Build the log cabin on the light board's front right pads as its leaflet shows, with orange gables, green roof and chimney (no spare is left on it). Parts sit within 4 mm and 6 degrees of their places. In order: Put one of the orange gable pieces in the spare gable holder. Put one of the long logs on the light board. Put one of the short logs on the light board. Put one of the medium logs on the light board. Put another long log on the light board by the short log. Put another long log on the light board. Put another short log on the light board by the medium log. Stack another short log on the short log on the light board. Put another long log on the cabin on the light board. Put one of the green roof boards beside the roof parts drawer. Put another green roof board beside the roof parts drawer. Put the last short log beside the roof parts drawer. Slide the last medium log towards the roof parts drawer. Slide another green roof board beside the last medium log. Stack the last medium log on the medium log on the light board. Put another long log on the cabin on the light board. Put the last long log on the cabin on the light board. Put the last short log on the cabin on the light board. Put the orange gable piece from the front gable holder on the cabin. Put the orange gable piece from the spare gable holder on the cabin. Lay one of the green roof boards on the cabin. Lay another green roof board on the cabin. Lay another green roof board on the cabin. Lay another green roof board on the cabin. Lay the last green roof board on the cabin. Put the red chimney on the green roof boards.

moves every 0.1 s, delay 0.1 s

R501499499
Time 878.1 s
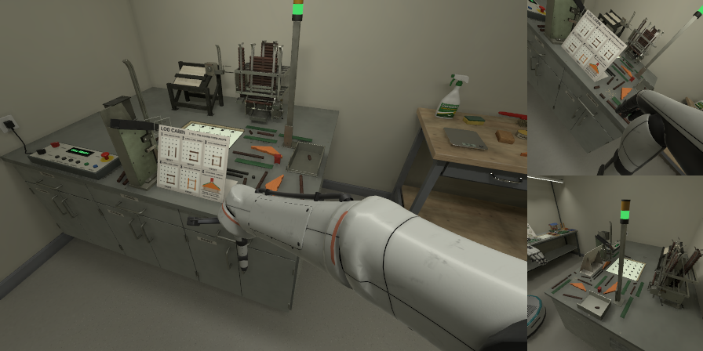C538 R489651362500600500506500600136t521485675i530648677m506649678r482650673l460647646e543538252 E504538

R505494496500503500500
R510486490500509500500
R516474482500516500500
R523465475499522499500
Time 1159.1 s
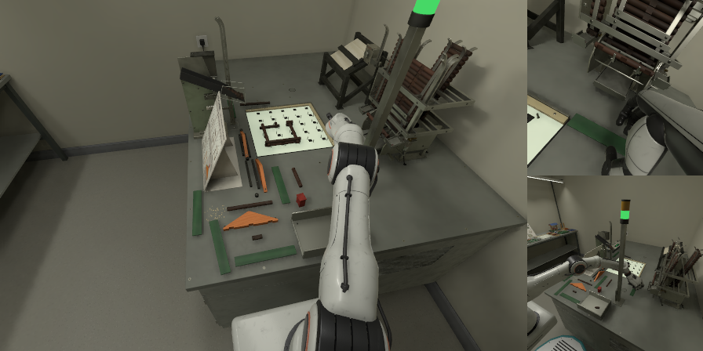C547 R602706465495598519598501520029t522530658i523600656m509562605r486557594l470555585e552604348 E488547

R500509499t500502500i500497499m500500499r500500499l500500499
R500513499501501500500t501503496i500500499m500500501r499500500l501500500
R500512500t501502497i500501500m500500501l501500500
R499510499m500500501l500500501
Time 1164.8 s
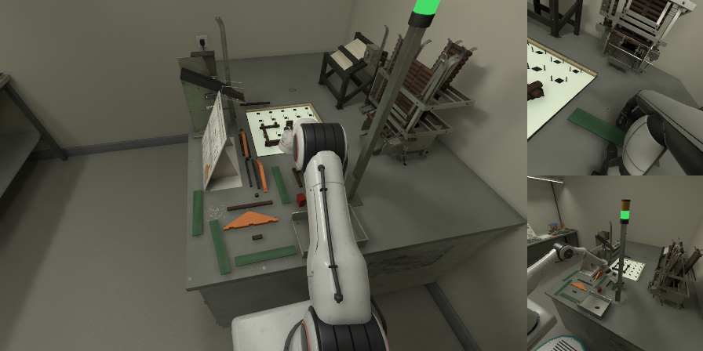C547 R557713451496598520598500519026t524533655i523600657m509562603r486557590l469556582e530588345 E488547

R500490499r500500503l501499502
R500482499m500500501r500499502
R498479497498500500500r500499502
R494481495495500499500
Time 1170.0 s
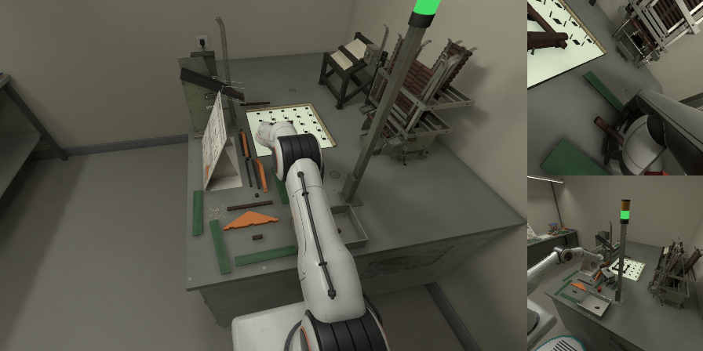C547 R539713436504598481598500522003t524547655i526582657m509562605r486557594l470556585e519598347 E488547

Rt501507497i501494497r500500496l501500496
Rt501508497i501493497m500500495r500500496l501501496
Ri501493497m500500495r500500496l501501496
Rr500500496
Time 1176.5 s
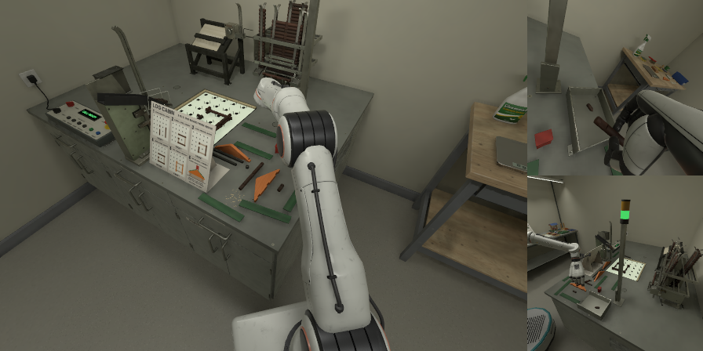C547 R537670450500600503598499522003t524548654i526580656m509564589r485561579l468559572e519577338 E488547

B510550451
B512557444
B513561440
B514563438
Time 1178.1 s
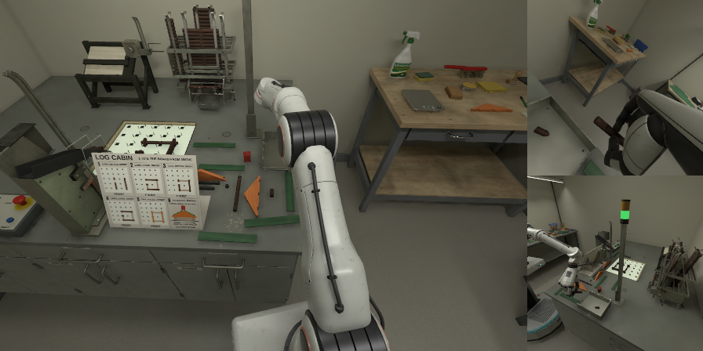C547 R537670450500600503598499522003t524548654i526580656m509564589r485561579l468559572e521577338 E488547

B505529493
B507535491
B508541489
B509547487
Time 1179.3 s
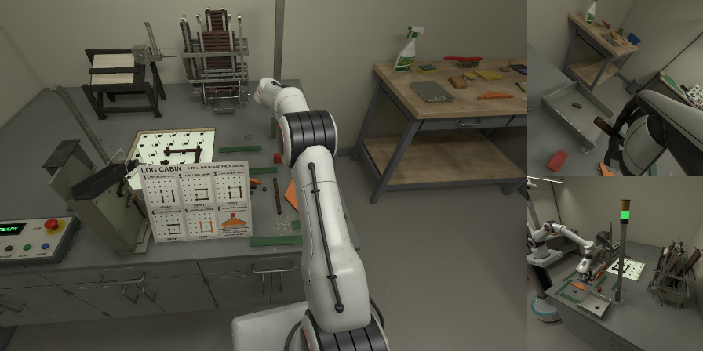C547 R537670450500600502598499522003t524548654i526580656m509564589r485561579l468559572e518577338 E488547

B514568482
B513567482
B513564482
B512561484
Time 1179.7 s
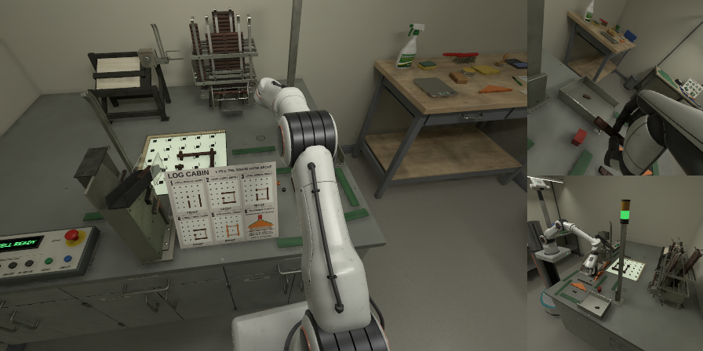C547 R537670450500600503598499522003t524548654i526580656m509564589r485561579l468559572e518577338 E488547

B511556485
B510551486
B509546488
B508540489
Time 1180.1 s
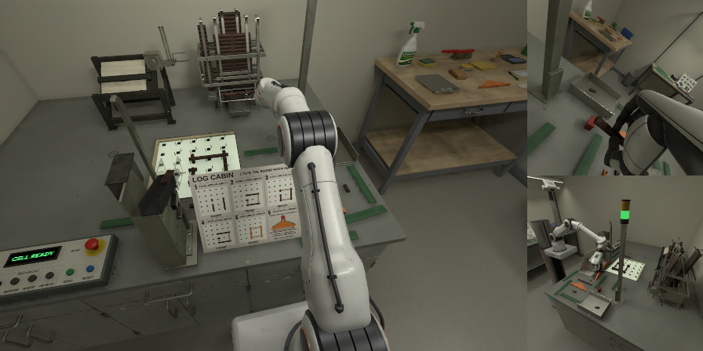C547 R538670450501600503598499522003t524548654i526580656m509564589r485561579l468559572e521577338 E488547

B506534491
B505527493
B504519495
B502511497
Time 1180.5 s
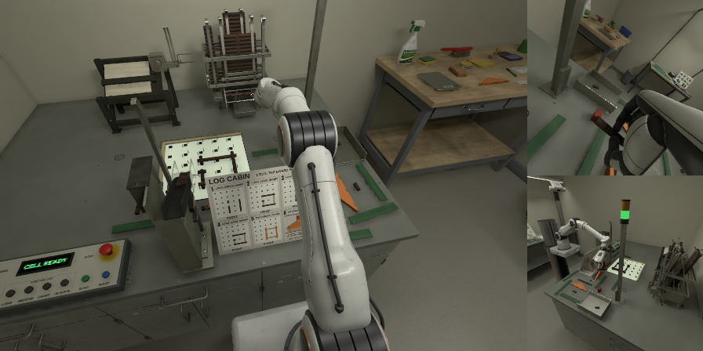C547 R538670450501600503598499522003t524548654i526580656m509564589r485561579l468559572e522577338 E488547

hold
hold
hold
hold
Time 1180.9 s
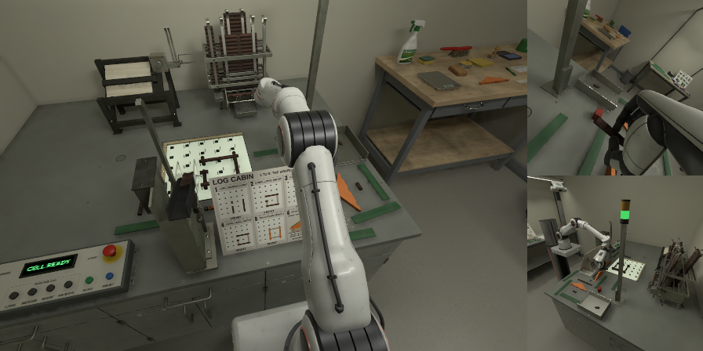C547 R537670450501600503598499522003t524548654i526580656m509564589r485561579l468559572e521577338 E488547

R499499499500499500500
R492501500498493501500
R483503501496485502500
R473505501494477502500
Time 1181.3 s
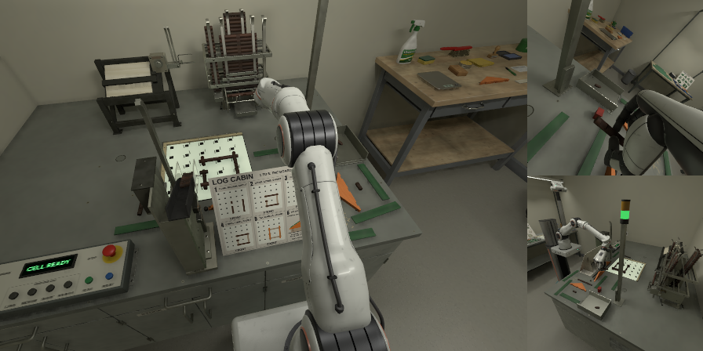C547 R536670450500600501596500526003t524548654i526580656m509564589r485561579l468559572e521576338 E488547

R466507501492470503500
R462509501492467503500
R461509501493466504500
R459509499494465504500
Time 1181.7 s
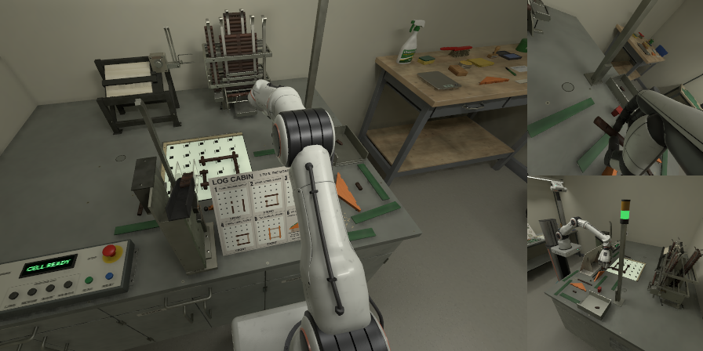C547 R520675451499599487573509568003t524548654i526580656m509564589r485561579l468559572e518575336 E488547

R460509498495465504500
R458509497495465504500
R459509497496465504500
R459510496497465504500
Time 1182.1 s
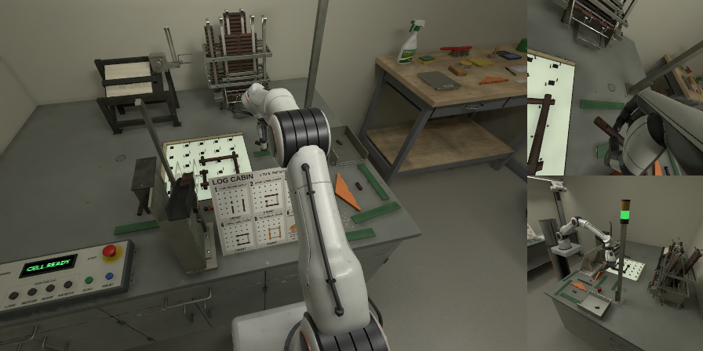C547 R504678450504598479535518592003t524548654i526580656m509564589r485561579l468559572e517575336 E488547

R459510494498464504500
R458510493499465504500
R458510493500465505500
R458511492501465505500
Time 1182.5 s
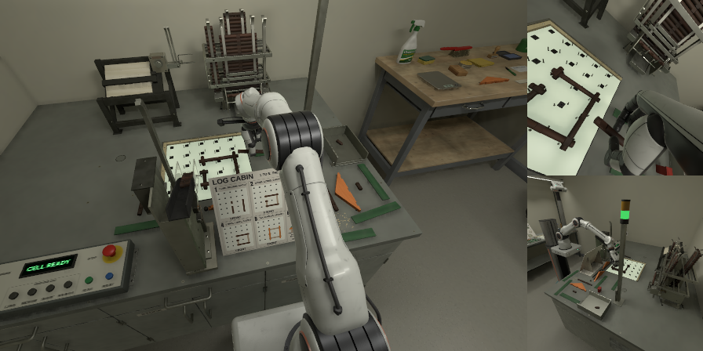C547 R487683448514597479482523596003t524548654i526580656m509564589r485561579l468559572e514577337 E488547

R459511491502465505500
R459511489503465505500
R460511489503465505500
R460512487504465506500
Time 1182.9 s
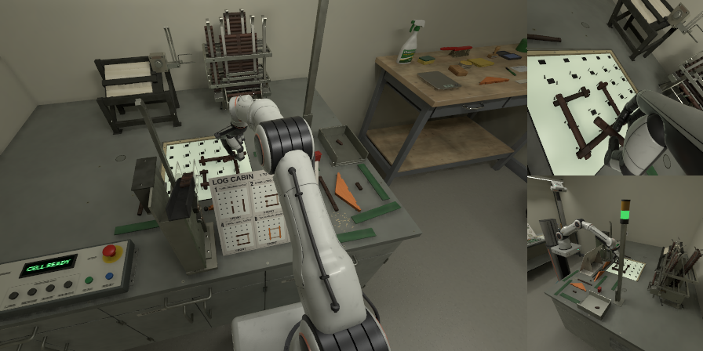C547 R469688445519598490435520573003t524548654i526580656m509564589r485561579l468559572e510581338 E488547

R461512487504465507500t502507498
R463511487505466507500
R463512486506466508500
R465512485506467508500
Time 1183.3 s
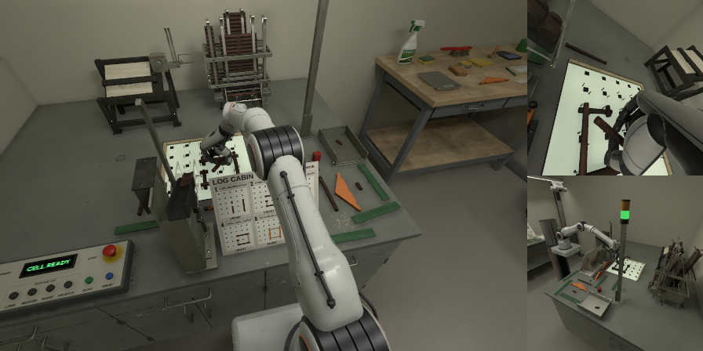C547 R451694441514599506405512530003t525548655i526580656m509564589r485561579l468559572e507588341 E488547

R469511486506470508500
R476509488505476507500
R483506491504483506500
R491502495502492504500
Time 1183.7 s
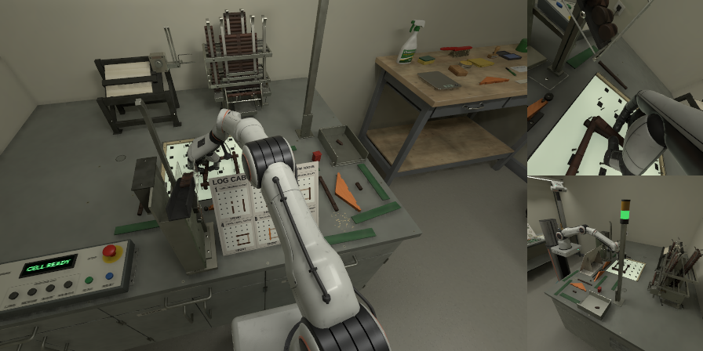C547 R437699436500598519401502487003t525548655i526580656m509564589r485561579l468559572e503597343 E488547

R498500498500498502500
hold
hold
R500501499500500496500
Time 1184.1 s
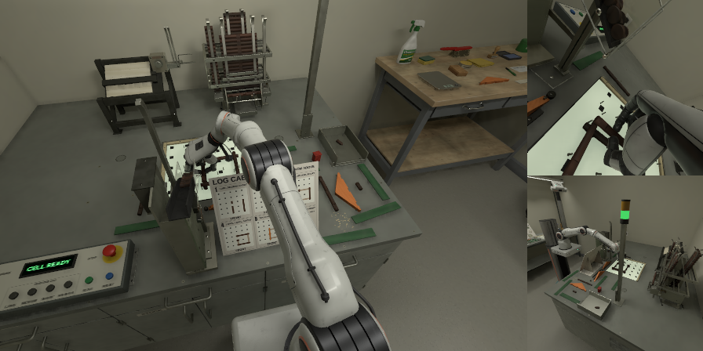C547 R434700435495598521402500479003t525548655i526580656m509564589r485561579l468559572e503599343 E488547

R499503499501500491500
R498505499501499493500
R500507499
R501511499
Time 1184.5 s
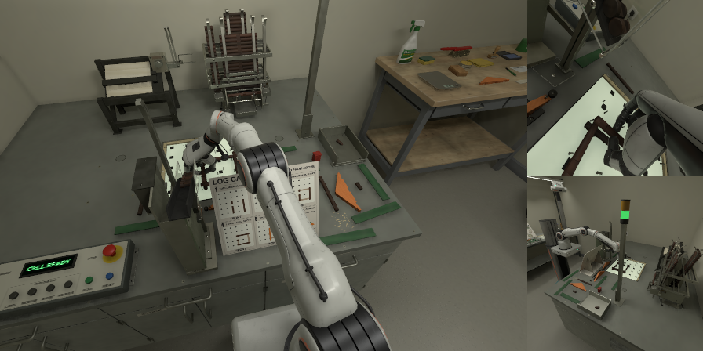C547 R434701435503598521403508479003t525548655i526580656m509564589r485561579l468559572e501602343 E488547

R501511499
R501510499
R501508499
R501504499
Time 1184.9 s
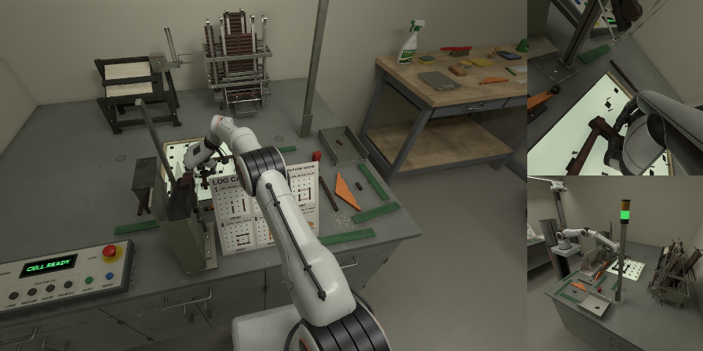C547 R434707435503598521403508478003t525548655i526580656m509564589r485561579l468559572e500606344 E488547

R501500499
hold
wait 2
Rt501505498i501496498
Rt500501500i500499500
